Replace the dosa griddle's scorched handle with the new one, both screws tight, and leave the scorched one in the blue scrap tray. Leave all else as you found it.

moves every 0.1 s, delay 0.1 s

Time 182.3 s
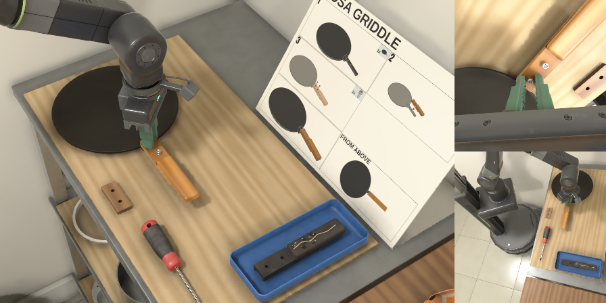C548 R461736477500600500489500401014e393620453

R499499499500444500500
R499499500500444500500
R499499500500444500500
R498500500500444500500
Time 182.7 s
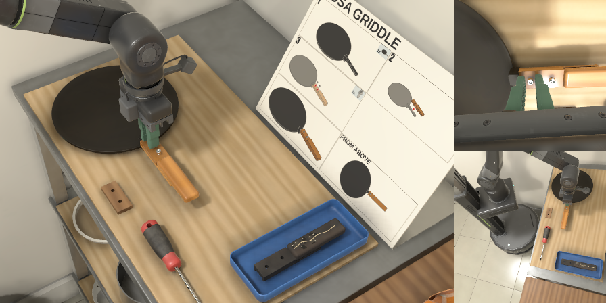C548 R461736477500600500565500424014e393620453

R498500499500444500500
R499499499500444500500
R499499499500444499500
R499499500501444499500
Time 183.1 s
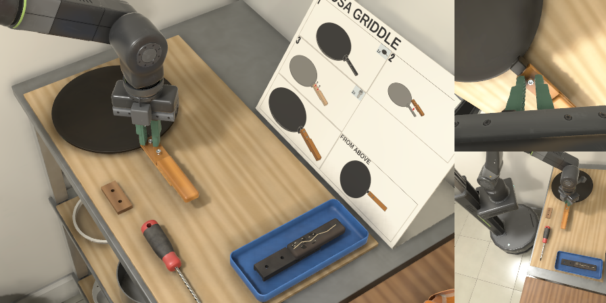C548 R461737477500600500600500507014e393620453

R499499500500444500500
R499499500500444500500
R499499500500444500500
R499499499500444500500
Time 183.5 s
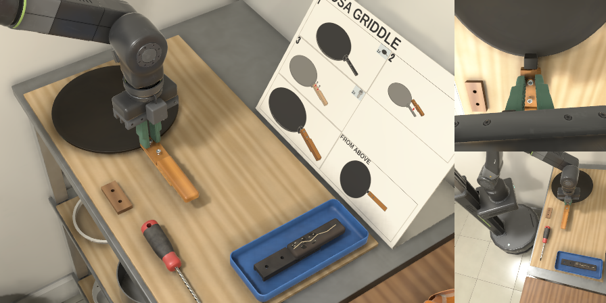C548 R461737477499600500570500571014e393620453

R499499499500444500500
R499499500501444500500
R499499500501447500500
R499499499500459499500
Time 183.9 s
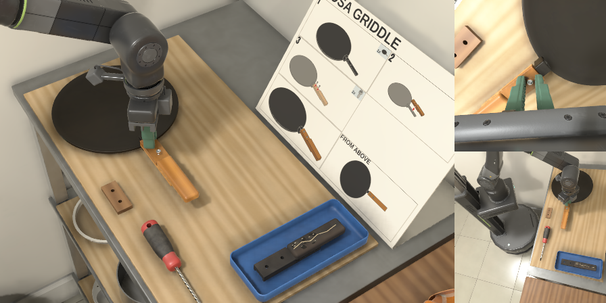C548 R461736477499600500487500599014e393620453

R498499499500474499500
R498499500500487500500
hold
hold
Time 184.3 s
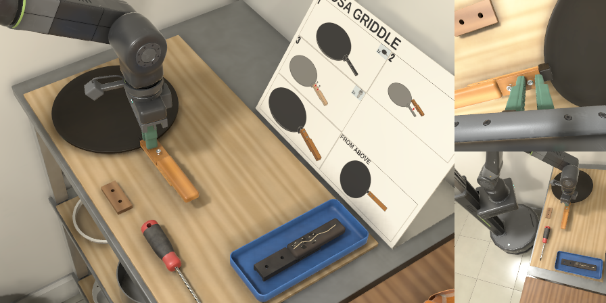C548 R461736477500600500462500593014e393620453

R499499500500501500486
hold
hold
hold
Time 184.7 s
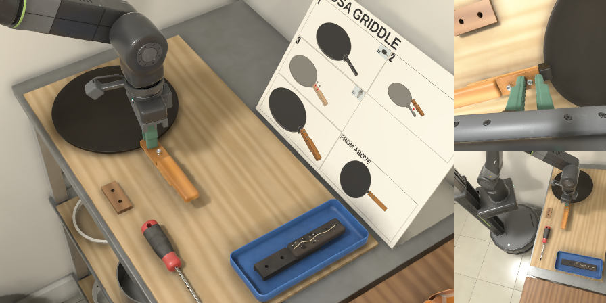C548 R461736477499600500463500593013e393620453

hold
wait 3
R498499500500522500500
R498499500500545500500
R498499500500555500500
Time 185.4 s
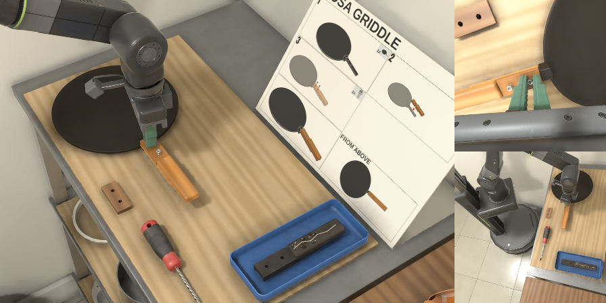C548 R461736477499600500474500597008e393620453

R498499500500556500500
R498499499500557500500
R498499499500557500500
R498499500500556500500
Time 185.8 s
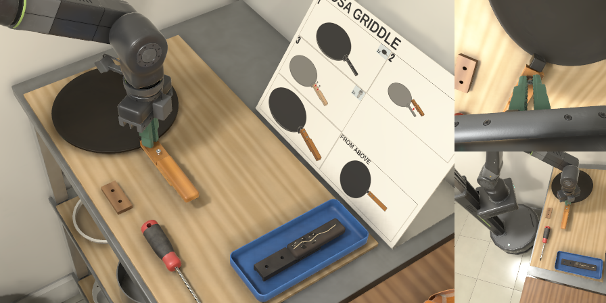C548 R461736477500600500553500585008e393620453

R498499500500556500500
R498499500500556500500
R498499500500556501500
R498499499500556501500
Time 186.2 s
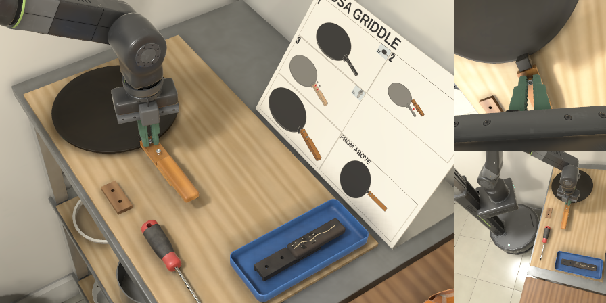C548 R461737477500600500598500518008e393620453

R498499499500556500500
R498499499500556500500
R498499500500556501500
R498499500500556501500
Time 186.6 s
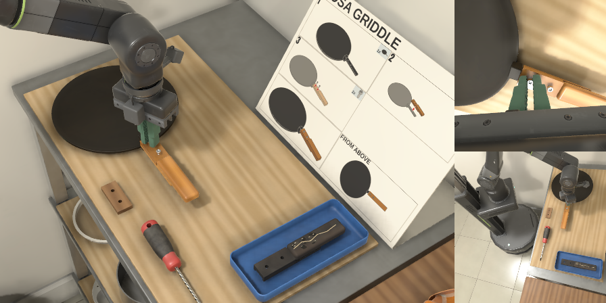C548 R461737477500600500580500440008e393620453

R498499500500556500500
R498499500500556500500
R498499500500556500500
R498499500500556500500
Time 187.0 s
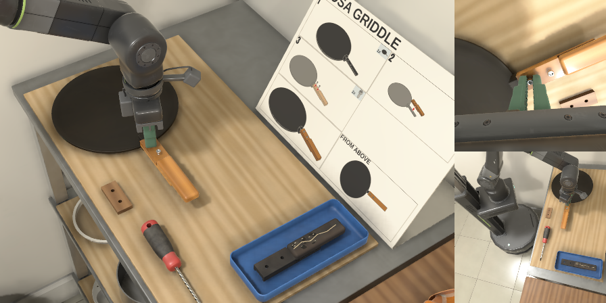C548 R461737477500600500510500401008e393620453

R498499500500556500500
R498499500501556500500
R498499500501555500500
R498499500500556501500
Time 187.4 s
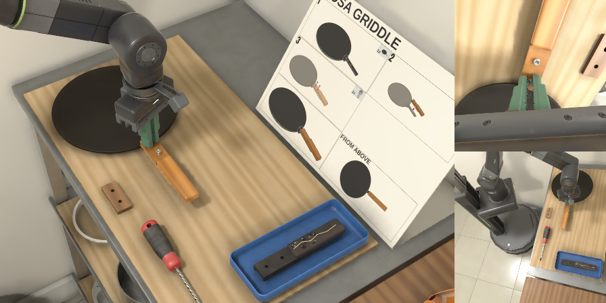C548 R461737477500600500427500432008e393620453

R498499500500556501500
R498499500500556500500
R498499500500556500500
R498499500500556500500
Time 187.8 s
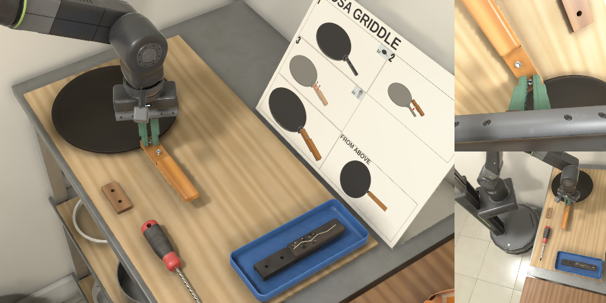C548 R461737477500600500400500497008e393620453

R498499500500554500500
R498499500500541500500
R498499500500526500510
R498499500500513500506
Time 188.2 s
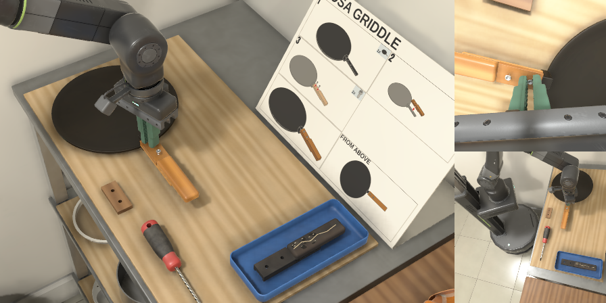C548 R461737477500600500424500565008e393620453

hold
hold
hold
hold
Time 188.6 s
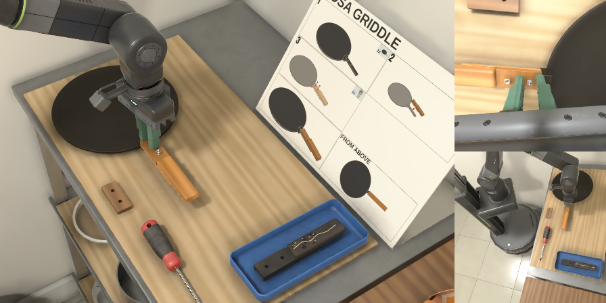C548 R461737477500600500432500574015e393620453

R500499499500496500500
R499499499500477500500
R499499499500456500500
R499499500500446499500
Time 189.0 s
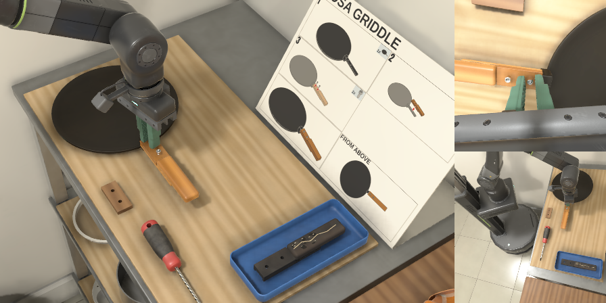C548 R461737477499600500423500564014e393620453

R499499500501445499500
R498499500501444500500
R499499499500444500500
R499499500500444500500
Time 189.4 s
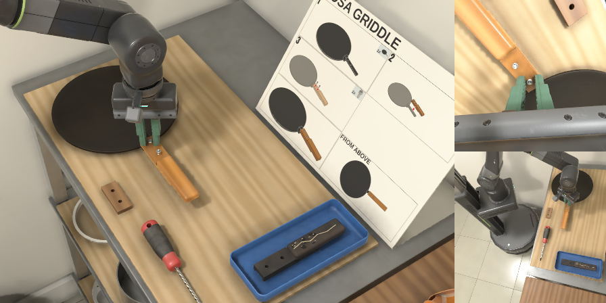C548 R461737477500600501401500488014e393620453

R499499500500444500500
R499499500500444500500
R499499499500444500500
R499499499500444500500
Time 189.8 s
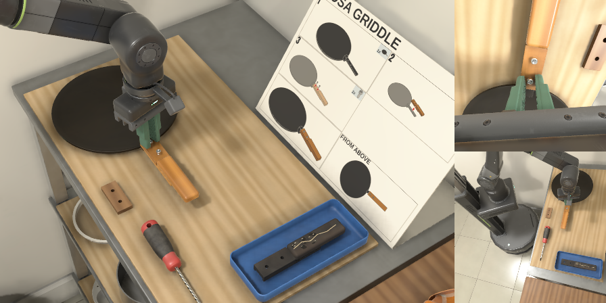C548 R461736477499600500450500414014e393620453

R499499499500444500500
R499499500500444499500
R498499500500444499500
R498499500500444500500
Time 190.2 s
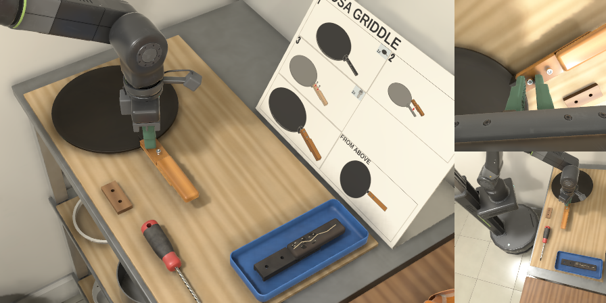C548 R462736477500600500519500402014e393620453

R499499500500444500500
R499500499500444500500
R499499499500444500500
R499499500500444500500
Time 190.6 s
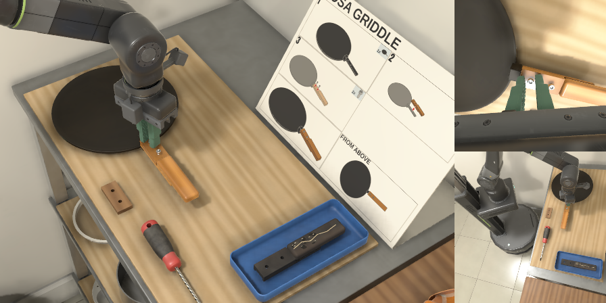C548 R461737477500600500585500448014e393620453

R499499500500444500500
R499500500500444500500
R499499499500444500500
R499499499501444500500
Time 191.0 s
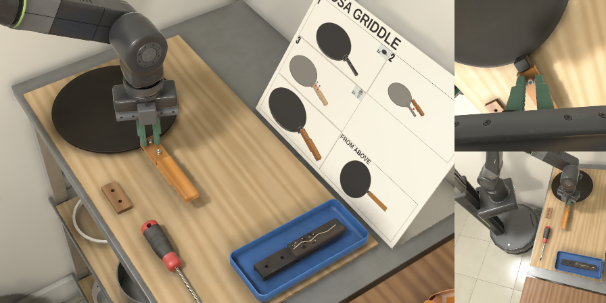C548 R461737477499600500596501527014e393620453

R499499499501444499500
R499499500500444499500
R498499500500444500500
R498499500500444500500
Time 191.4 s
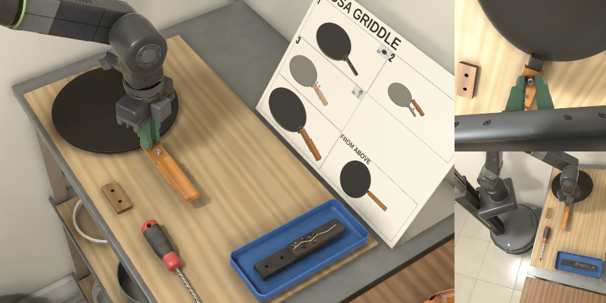C548 R461736477500600500545500589014e393620453

R499499499500447500500
R499499500500459499500
R499499500501474500500
R499499500500487500500
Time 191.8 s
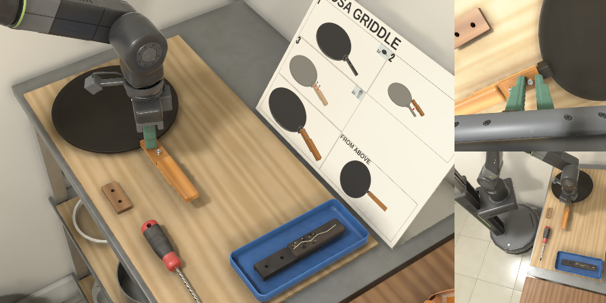C548 R461737477500600500469500595014e393620453

R499499499
hold
R499499499501500500486
hold
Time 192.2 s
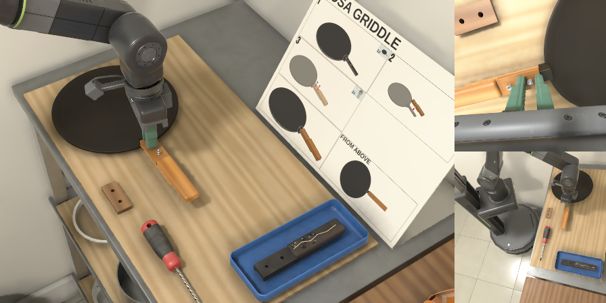C548 R461736477500600500463500593014e393620453

R499499500
hold
hold
hold
R499499500499523500500
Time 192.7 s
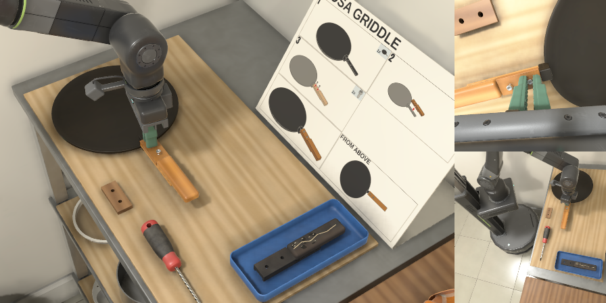C548 R461736477499600501462499593008e393620453

R499499500499546500500
R499499500500556500500
R499499500500556500500
R499499500500556500500
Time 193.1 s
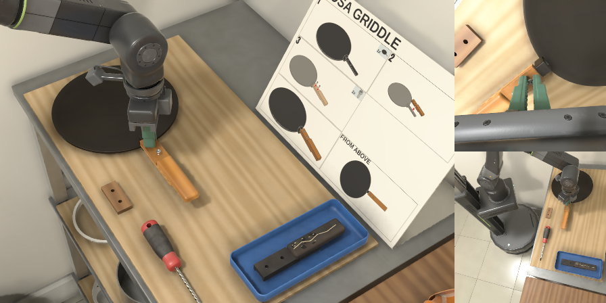C548 R461736477499600500515500599008e393620453

R499499500500556500500
R499499500500556500500
R499499500500556500500
R498499500500556500500
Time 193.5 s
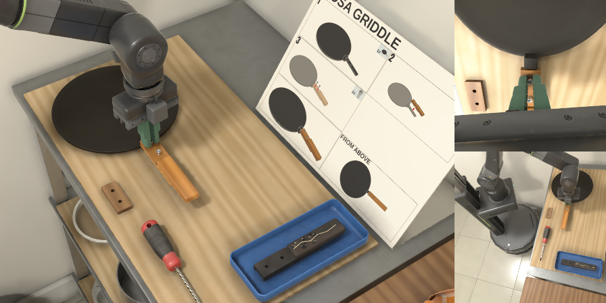C548 R461736477499600500583500556008e393620453

R498499500500556500500
R498499499500556500500
R498499499500556500500
R498499499500556501500
